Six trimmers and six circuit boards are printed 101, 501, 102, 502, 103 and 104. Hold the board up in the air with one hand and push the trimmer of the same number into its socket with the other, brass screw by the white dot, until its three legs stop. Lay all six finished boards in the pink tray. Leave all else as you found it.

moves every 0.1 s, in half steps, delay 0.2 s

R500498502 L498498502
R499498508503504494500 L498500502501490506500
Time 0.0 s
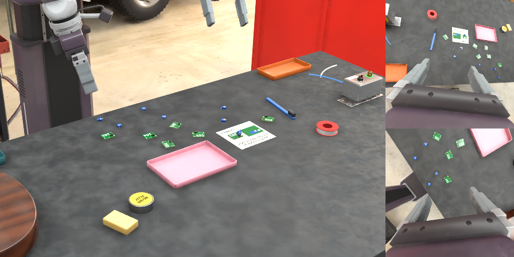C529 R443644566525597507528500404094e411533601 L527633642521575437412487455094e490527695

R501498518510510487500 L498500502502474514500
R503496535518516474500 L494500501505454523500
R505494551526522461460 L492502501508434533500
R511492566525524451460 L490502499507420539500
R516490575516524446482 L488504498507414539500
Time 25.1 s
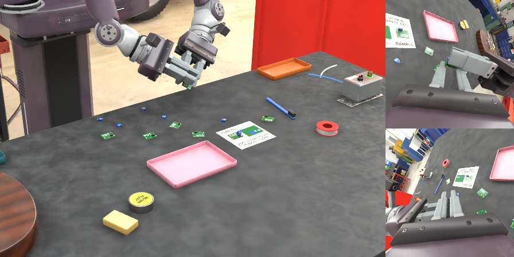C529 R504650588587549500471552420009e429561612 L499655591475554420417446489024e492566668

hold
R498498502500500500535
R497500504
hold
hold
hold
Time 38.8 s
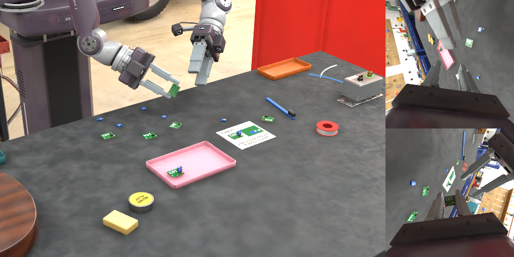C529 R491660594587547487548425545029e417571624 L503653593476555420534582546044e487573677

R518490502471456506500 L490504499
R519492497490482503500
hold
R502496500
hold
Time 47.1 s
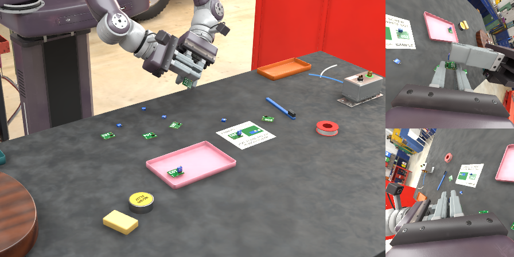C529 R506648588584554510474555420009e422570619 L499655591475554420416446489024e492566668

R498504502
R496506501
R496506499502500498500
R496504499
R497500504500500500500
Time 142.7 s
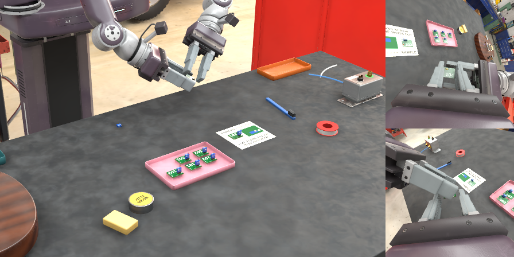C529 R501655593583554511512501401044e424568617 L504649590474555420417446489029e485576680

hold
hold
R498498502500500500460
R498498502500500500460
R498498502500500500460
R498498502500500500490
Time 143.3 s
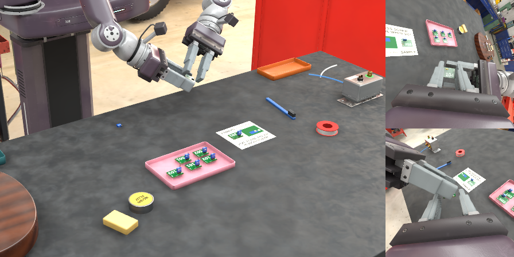C529 R501655593583555511512501401027e424569616 L503649590474555420417446489029e485576680

R498498502500500498490 L498498500498500498515
R498498502500500498490
R500498502500500500500 L500498500
R500498502
L502492502
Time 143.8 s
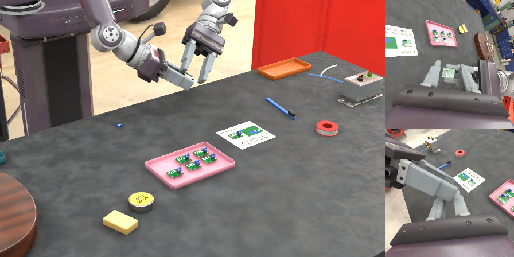C529 R501655593584554511512501401024e423569616 L503649590475555420416446490044e485576680

L508484503
L512476504
L516472504
R493496495502504500500 L516472502
R484494486504510501500 L514474502
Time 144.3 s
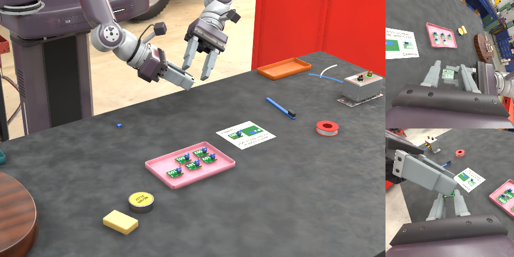C529 R501655593583554511512501401024e423569616 L506644590475554420416446490044e486573681

R464490465512520500500 L510482503
R442484439520536499500
R422480419524542499500 L492500499502494498500
R413478411524540499500 L483508494505484495500
R410478407522536499500e474490486 L472522486512470486500e458478494
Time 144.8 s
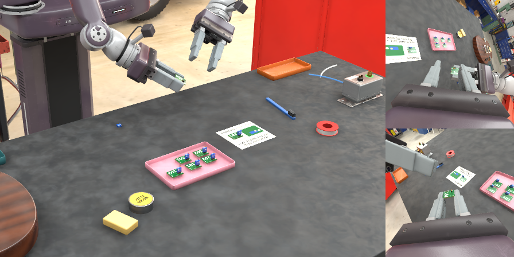C529 R491653582585553500491513401024e416565613 L509641590475555420416446489044e485571682

R408476407519532497500e471496490 L456538482524454475500e435472485
R406476406521536495500 L442550482533446464500
R404476404527544494500 L431554484536446457500
R413480411531548494500 L425548486536452457484
R426482423531550492500 L421546485535462463500
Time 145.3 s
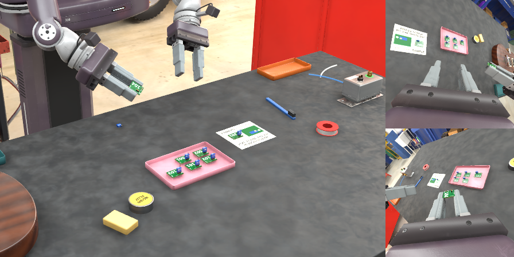C529 R466647557583552482459535416024e401562607 L497651585518570431419471449044e468568675

R445486444525542493500 L419548489539476481500
R468490467517526496500 L418548493544490506500
R486492486508512499500e496498499 L422544495545502528500e485518435
R496494497 L428538496545512543500
L434540497544520548500
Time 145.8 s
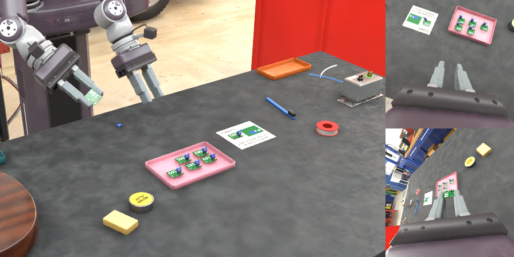C529 R450644541577554465437555445024e396559605 L473665582539588473430509429028e453573653

L440548498541526552500
L456544498528522544500
R500498502 L478530499513512524500
L496516501503504508500
hold
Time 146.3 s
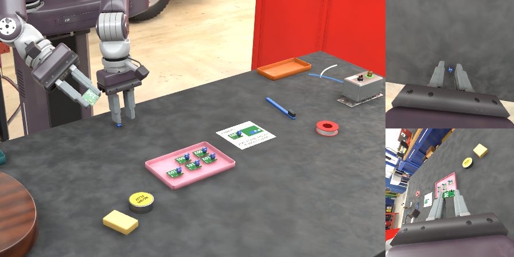C529 R450643540576554465436554445024e396559605 L460676581502600500417502444028e458586642

hold
L502498502
hold
hold
hold
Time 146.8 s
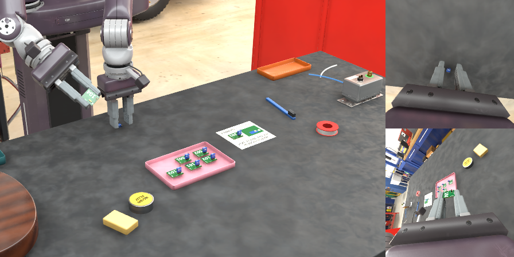C529 R450643541577554465437554445024e396559605 L459678581500600500417500445028e458587642

R503496506 L501498504
hold
hold
L502496502
hold
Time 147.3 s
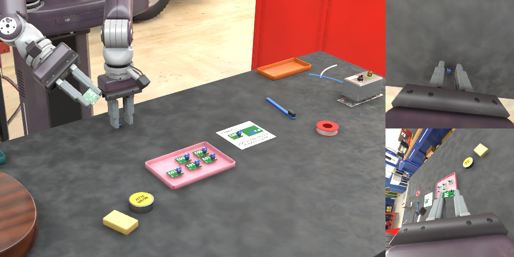C529 R450643541577554465437554445024e396559605 L460678581500600500417500445028e458586642

L499500504
L497506506
L497512508
L499514506
L499512504500502500500
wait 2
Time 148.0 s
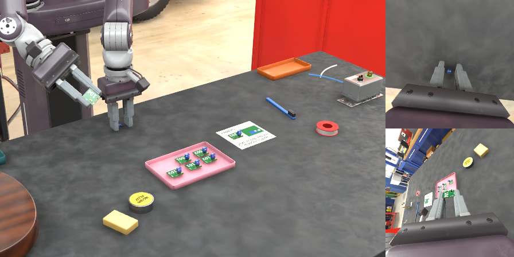C529 R450643541577554465437554445024e396559605 L459681582500600500416500445028e458588641

hold
L500498502
hold
hold
L500498502500500500472
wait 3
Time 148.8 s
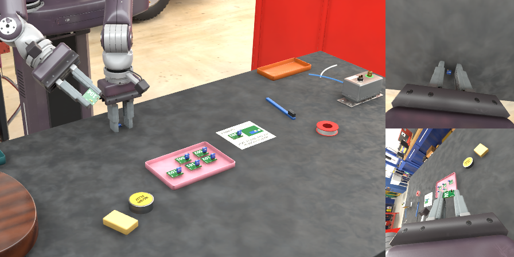C529 R450643541577554465437554445024e396559605 L459681581500600500416500446009e458588641

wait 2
Re500502500 L504484503498498500500e500480498
R501498504 L512468504495498495500
R510500516500496500500 L542450506484496484500
R522504529498492500500 L574438508470494472500
R547508557498482500500 L600436510452496471500
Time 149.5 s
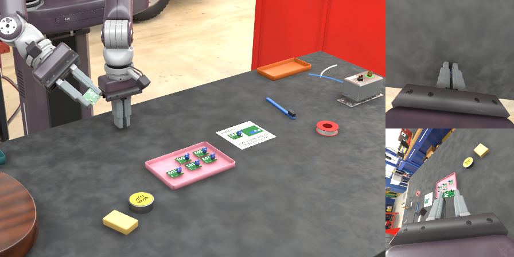C529 R450643541577554466437554445024e396559605 L462676581504600496417501445009e459579643

R569514582500472502500 L614440508439500477500
R582518596500472502500 L609442503430504498500
R586520605500474502500 L599442500427512516500
R586520607502474502500 L593438497430520527500
R582522608504474501500 L588432494437528532500e605500529
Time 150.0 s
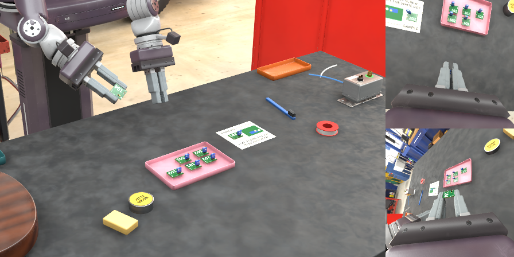C529 R467648560581555481449553433024e406560610 L489660582516583446417481447009e472562662

R582524608502472498500 L569444499457536530500e598518524
R582520606500468498500 L547464511479538523500
R579514586500472498500 L522486517492526513500
R571510556501478496500 L502502516499512506500
R549504527501486496500 L495504509
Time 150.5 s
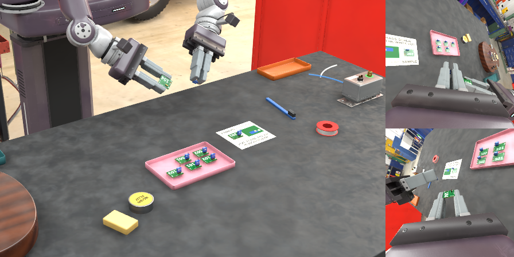C529 R491654588583556504467554422024e419565616 L508646582479555419417446485009e494564667

R527500506
R510498499 L498498502
hold
hold
hold
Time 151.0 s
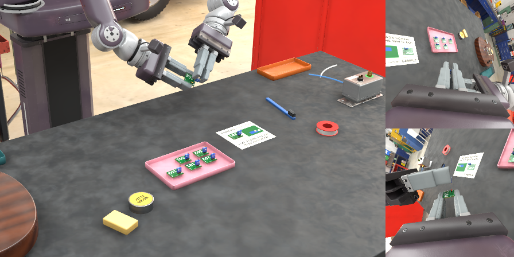C529 R501655593583554511475554420024e424568616 L508647584475554420418445488009e495564667

hold
hold
R498498500 L498500500
R496498497 L496500499
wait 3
L495502507
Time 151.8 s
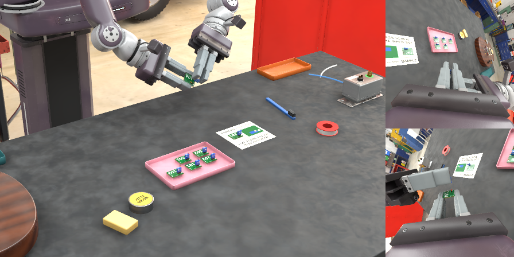C529 R501655593583554511475554420024e424568616 L507648583475554420418445488009e494564667

L490504513
L491502509
L494500503
L497502504
L501504504
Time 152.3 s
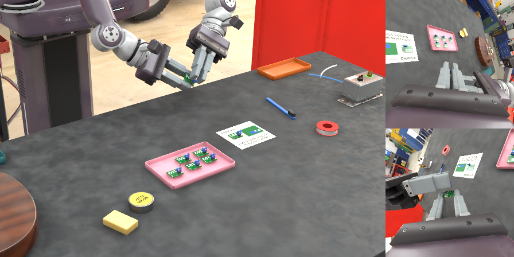C529 R501655593583554511475554420024e424568616 L506649585475554420418445488009e494564667

R500498502 L499500504
L495498505
hold
L495502505
L493510509504498499500
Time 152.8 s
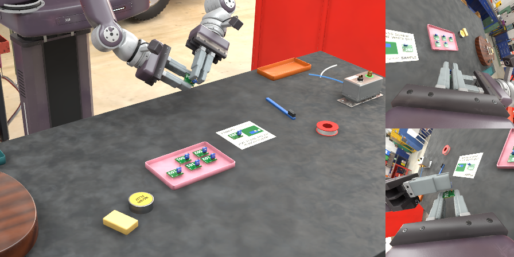C529 R501655593583554511475554420024e424568616 L506649585476554420417445488009e494564667

L490516515505496497500
L490514515500502502500
L490512511497510508500
L493510509499506504500
L495508507504498499500
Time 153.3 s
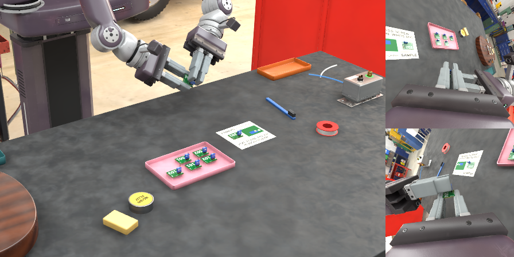C529 R500656593583555511475555420024e424568616 L505651587474553419418444490009e495566667

hold
hold
hold
L495508507
L495506507
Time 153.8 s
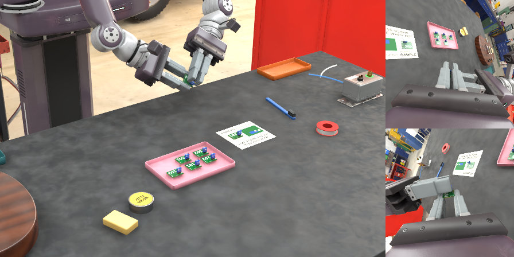C529 R501656593583555511475555420024e424568616 L505651587476553419418444488009e494565668

L498498502
L503490496
L501490496
hold
hold
hold
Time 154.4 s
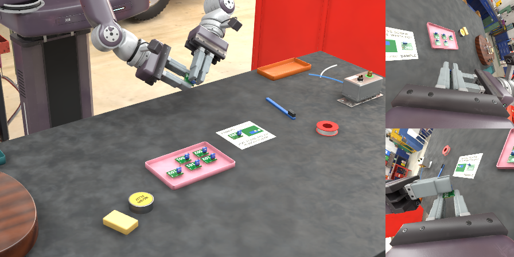C529 R501655593584554511475554420024e424568616 L505650586475555420418444488009e494564667

hold
L500498502500500500535
L497500504
hold
hold
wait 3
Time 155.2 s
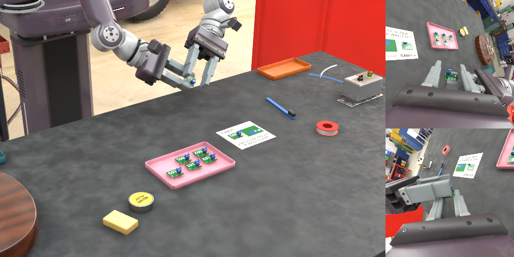C529 R501655593583554511475554420024e424568616 L505650586475555420418444488044e494564667

hold
R498498502480488497500 L497496506
R498498502458474494500 L494494511
R500498502445464492500 L490494513498502500500
R500498502439460492500 L490494513
R498498502447466493500 L492498511498502502500
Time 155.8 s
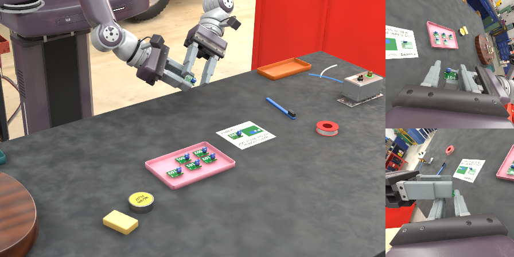C529 R501655593583554511492531405024e423569617 L504649588475554420418444488044e493563668

R498498502460476495500 L495500509
R500498502478486497500 L497500506
L498498502500500500460
L498498502500500500460
R498498500 L500498502500500500461
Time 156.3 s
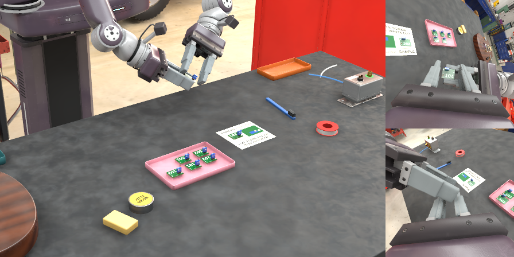C529 R501655593583554511513500401024e422570618 L503649589474553420418444489039e493563669

hold
R498498502500500500520
R498498502
L498498502
hold
L500496502
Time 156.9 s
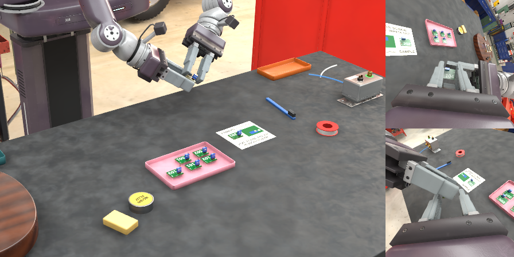C529 R501655593583554511513500401044e422570618 L503649589474553420418443489029e494563669

L504490503
L510482503
L514476504
R498498500 L516474502
R489496490500504500500 L514474502
R477492477500508500500 L512478502500500498500
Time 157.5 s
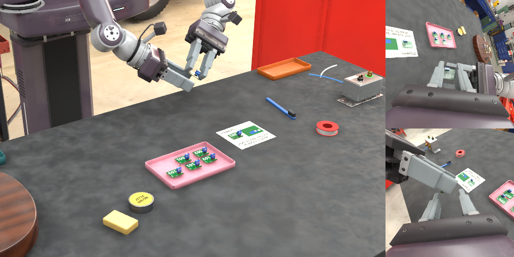C529 R501655593583554511513500401044e422570618 L506645590474553420418443489029e494561671

R452486453500514502500 L503492492499498494500
R429482430500522502500 L495506475498496488500
R417480416500526502500 L489520446497492475500
R410480407500528502500 L483532421499488465500
R408478405500530502500 L479538406505482462500
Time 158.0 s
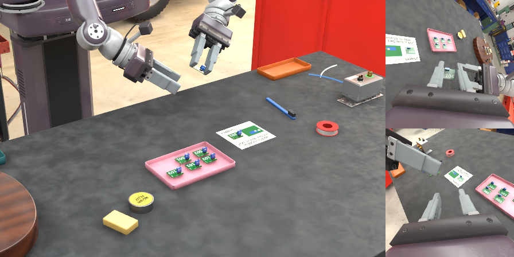C529 R489652580584555499499500400044e413566615 L508644585479554419415449488029e491561668

R406478404500530500500 L475544402511478467500
R406476406498530500500 L469542403516476474500
R410476409498528500500 L465542404517476476500
R420478418500526500500 L462538408515480478500
R435482432500522498500 L462536410511486479500
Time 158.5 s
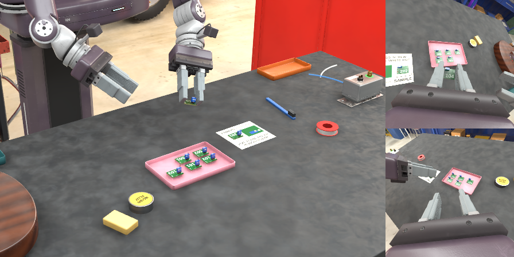C529 R463646554580555476472500404044e400562610 L501655558509564423407478470029e477577652

R457488458498514498500 L465534418505492478500
R479492479498508500500 L469534431501496480500
R493494493 L477538450498498486500
L484540468495500489500
L492532485
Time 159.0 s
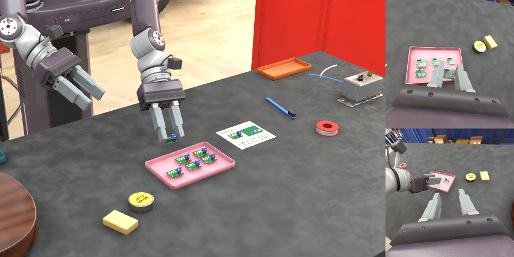C529 R450643540577554465458500409044e395561607 L490668535529566431408498460029e466603639

R499498504 L494520497
R499498504 L498508502
L499502504
hold
hold
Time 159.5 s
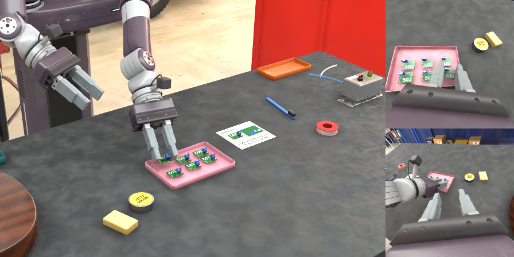C529 R450643541577554465458500409044e395561608 L489673533530564430408500460029e465613639

hold
hold
R501496504 L501494506
R503496506 L501494508
hold
hold
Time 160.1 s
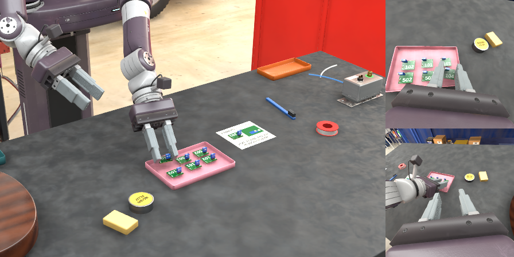C529 R450643541577554465458500409044e395561608 L490673533531564429408500460029e465612639

R500498502
hold
L499504504
L501514504
L501518504
L499514504
L499506504
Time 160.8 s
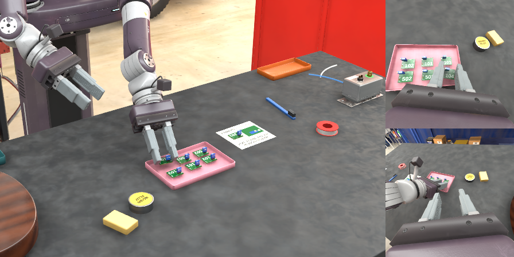C529 R450643541577554465458500409044e395561608 L490676533530564430408500460029e465616639

L499500506
hold
hold
hold
L499498504
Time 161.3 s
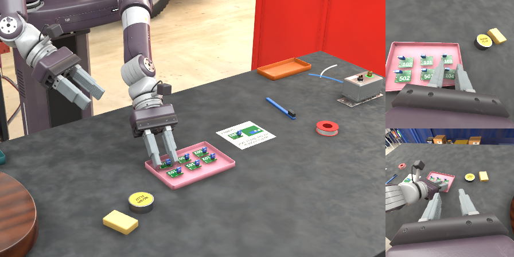C529 R450643541577554465458500409044e395561608 L489677533531564429408500460029e465617639

hold
L499498506500500500510
L501498506500500500507
L501498504
hold
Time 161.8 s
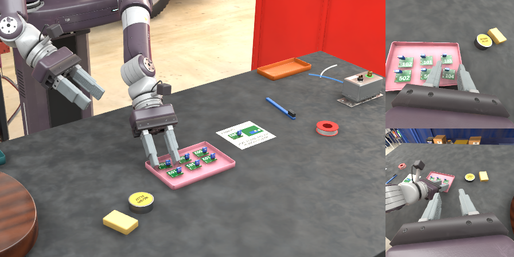C529 R450643541577554465458500409044e395561608 L489677533531564430408500460036e465617639

hold
hold
L499486506
L499476506
L499468504
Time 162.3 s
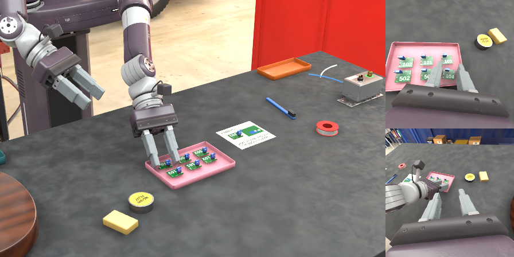C529 R450643541577554465458500409044e395561608 L490676533531564430408500460036e465616639

L499466506
L498454514500500498500
L497442524503502496500
L493444537505502495500
L493454552507500493524e489440533
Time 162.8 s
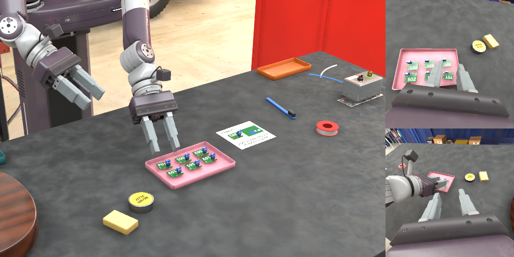C529 R450643541577554465458500409044e395561608 L489664536531564430408502461036e464602640

Re500502500 L492456561507496493500e487444539
L491456565505494495500
L492460561500498500500
L493468553495500507500
L495478538494500511500
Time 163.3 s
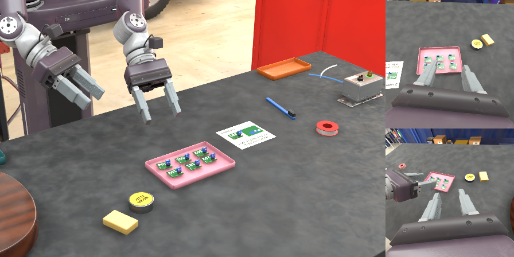C529 R450643541577554465458500409044e395561608 L487654550535564432409507460060e462586652

L497486522497500510500
L499494510
hold
hold
hold
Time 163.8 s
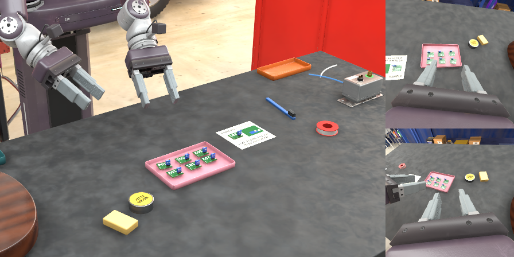C529 R450643541577554465458500409044e395561608 L486651555531564430408500460060e462581658

hold
hold
hold
hold
hold
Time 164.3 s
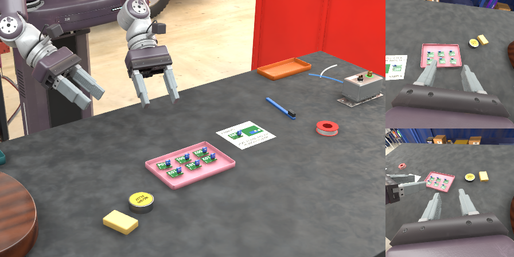C529 R450643541577554465458500409044e395561608 L486651556531564430408500460060e462581658

hold
hold
hold
hold
hold
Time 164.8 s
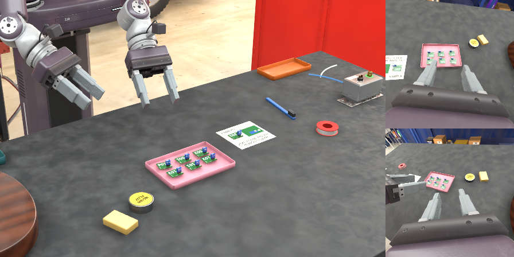C529 R450643541577554465458500409044e395561608 L486651555531564430408500460060e462581658

done
